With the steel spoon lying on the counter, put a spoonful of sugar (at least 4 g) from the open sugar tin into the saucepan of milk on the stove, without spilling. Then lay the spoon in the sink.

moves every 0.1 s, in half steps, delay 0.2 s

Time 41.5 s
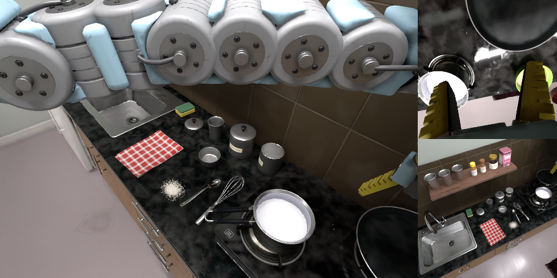C542 R598608319500600500567500426092e545524325

hold
R500504506
R499512517
R499526534503502497500
R497540549504502494500
R496552566504502494500
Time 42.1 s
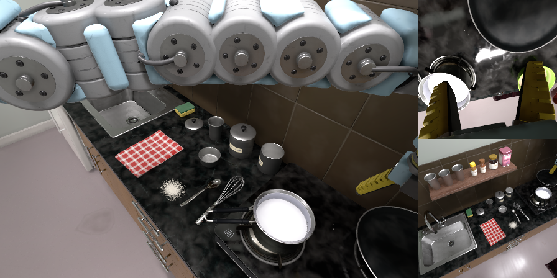C542 R598611323501600501566500425092e544525327

R496560579504504494500
R492562585504504492500
R481562584504502492500
R469554578506502492500
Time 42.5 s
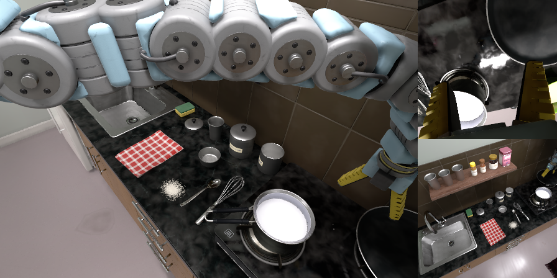C542 R597623339505600504565500424092e543532337

R455546569504502494500
R446540568504502494500
R438536567e471494545
R431538565503502497496e457508550
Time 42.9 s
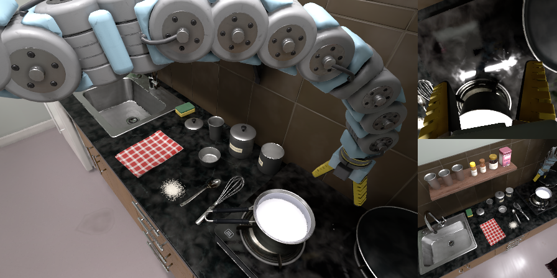C542 R588634355509599507564499423092e541530346

R429538567503502497500e455514548
R431536560501502497487e463512542
R436534561501502497500e464510539
R435536559501502497490e459518541
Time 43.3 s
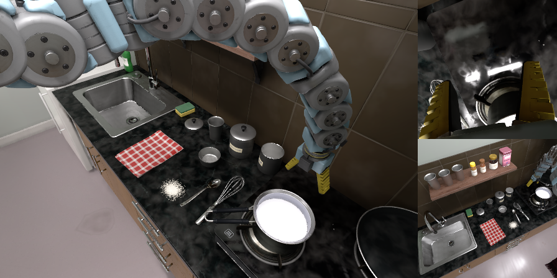C542 R573642369512599509562499422080e532532356

R434536562503502497500e447528545
R426540564503502497490e436532548
R422542557e433532547
R430536542501502497500e442530534
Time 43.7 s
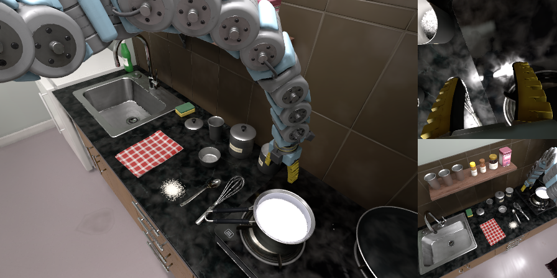C542 R558650383515598511561500421062e521538366

R462520519e465516516
R491504505500500500500e490506508
hold
R500500500
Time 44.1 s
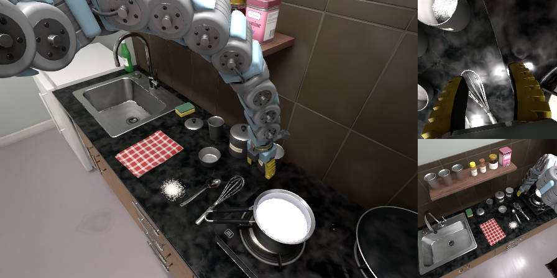C542 R549655388515598511561500420061e513542370

R500500500500500500462
R496506499499500503500
R488514502496500506500
R473528502490500514500e499522536
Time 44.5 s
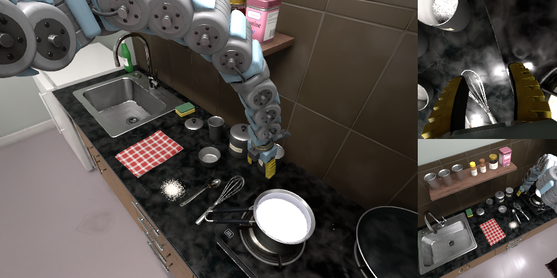C542 R548656389515598511561500421048e513542371

R460540507485500520500e487540557
R453550509482500523500e477554566
R449552510483502525500e479562559
R456546508483500520500
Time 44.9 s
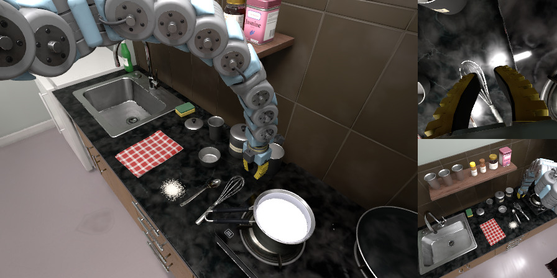C542 R541664390501600501561500420024e511550381

R466534507488500514500
R483518506494500508500
R494506500
hold
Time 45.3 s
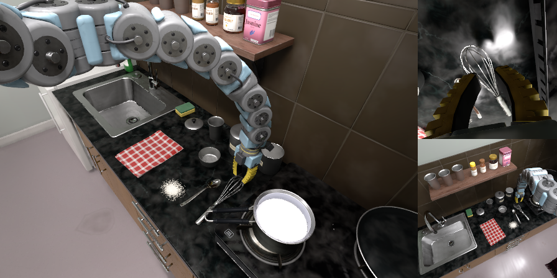C542 R533672391490599492560500420024e508560389

hold
hold
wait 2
Re487512500
Re477520501
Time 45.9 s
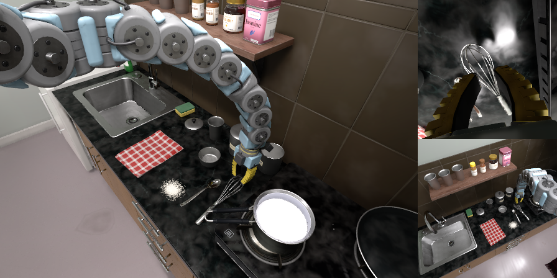C542 R533672391489599492560500420024e508560389

Re466524507
hold
R498500501500500500500e469526502
Re468530498
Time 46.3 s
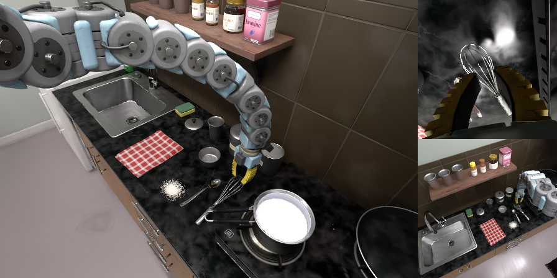C542 R532672391489599492560500420024e504564389

Re470532497
Re478528497
Re479524492
Re480528490
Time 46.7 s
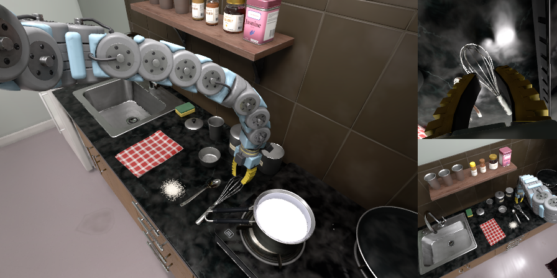C542 R533672391489599492560500420024e498570388

Re484524489
Re487524485
Re488526483
Re489526480
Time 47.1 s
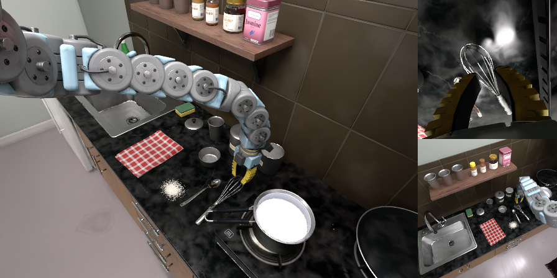C542 R533672391489599492560500420024e494575386

Re491524478
Re496524476
Re500524473
R502500499e500522468
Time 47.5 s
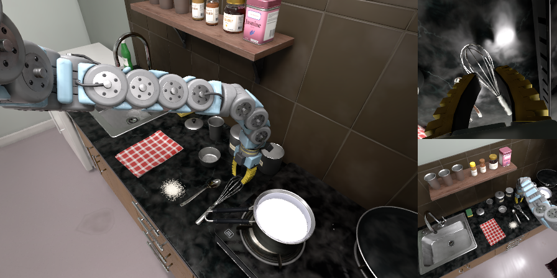C542 R533672391489599492560500420024e492581381

Re504522467
R502500499e506520467
R502500499e510520467
Re512520467
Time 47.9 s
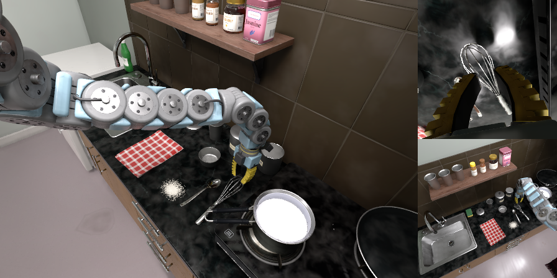C542 R533672391489599491560500420024e492585374

Re513520468
R499502503e510518473
Re506516475
Re508516479
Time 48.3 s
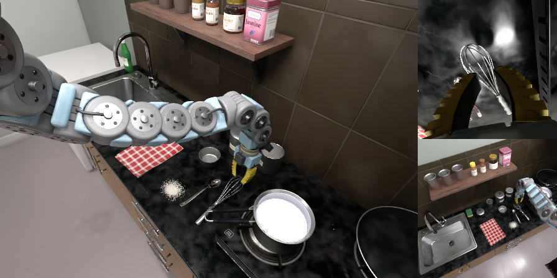C542 R533672391489599491560500420024e494589367

Re510516484
Re510516486
hold
hold
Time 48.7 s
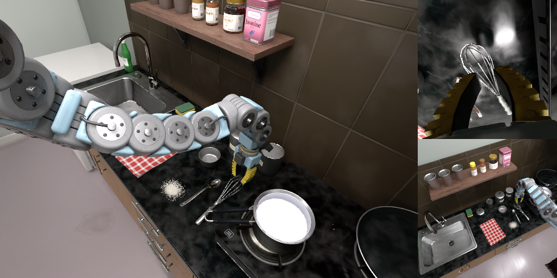C542 R533672391489599491560500420024e496593363

hold
Re504526488
Re504532486
hold
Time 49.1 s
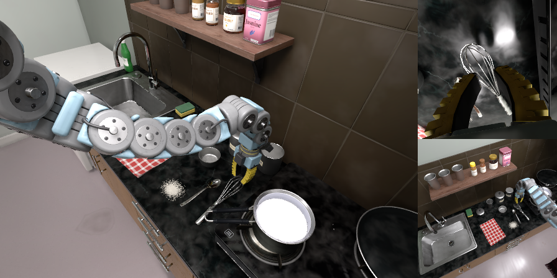C542 R533672391489599491560500420024e496595362

Re499516498
hold
Re499512503
hold
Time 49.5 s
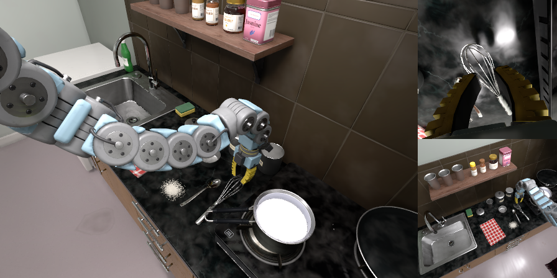C542 R533672391490599492560500420024e496599361

R499500498
hold
hold
hold
R487500500501500497500
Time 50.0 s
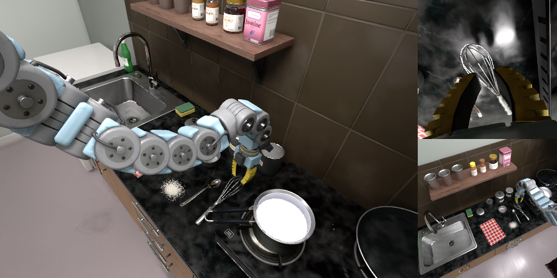C542 R533672391489599492560500420024e496600361

R473502496504500494500
R457504491508500491500
R444502491511502488500e449534433
R431506489510502486500e436534426
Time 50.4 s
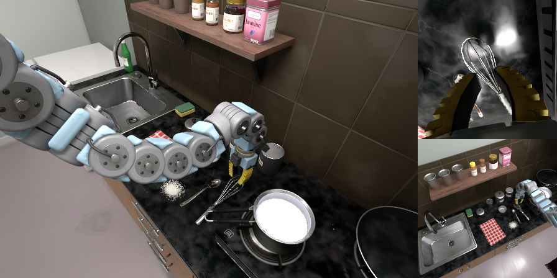C542 R528672390494600495560500420024e491604355

R424510487511500484500
R420512488513500483500
R415516486516502484500
R416520487516502484500
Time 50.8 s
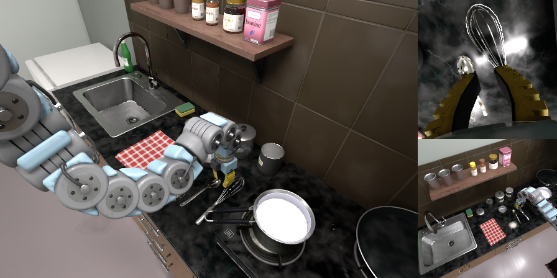C542 R512673387506600503560499420024e475612339

R420522486513502483500
R429522489512500486500
R444520489509500489500
R462512493508500491500
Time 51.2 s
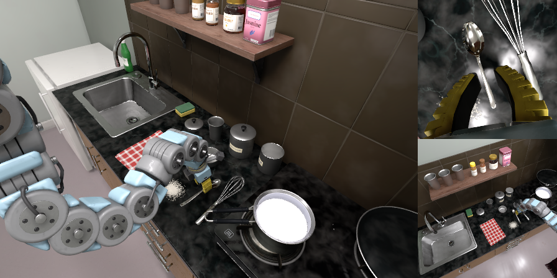C542 R494678384518598513558500419024e456618326

R480506496
R496502499
hold
hold
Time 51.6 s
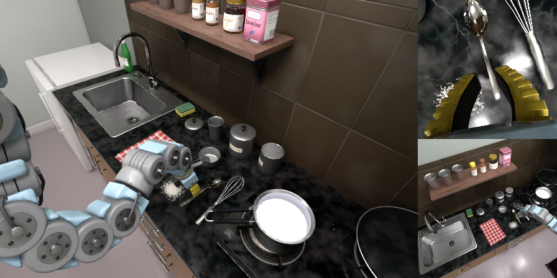C542 R489680383522596516558500419024e450619322

R505508503
R513518508
R521530514501500497500
R524538515
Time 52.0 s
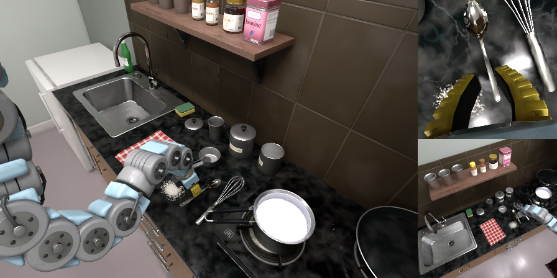C542 R490682384522596516558500419024e451620323

R518540509
R511532507
R503524501e506504500
R499514498
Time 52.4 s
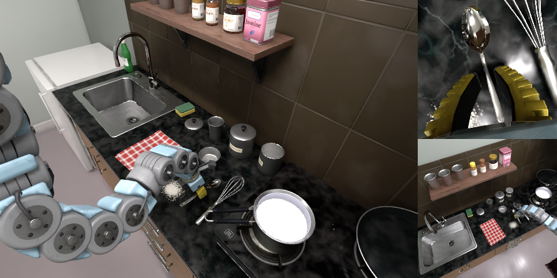C542 R495690387523596516558500419024e453623326

R500504500
hold
hold
R500502500500500500490
R500502500500500500490
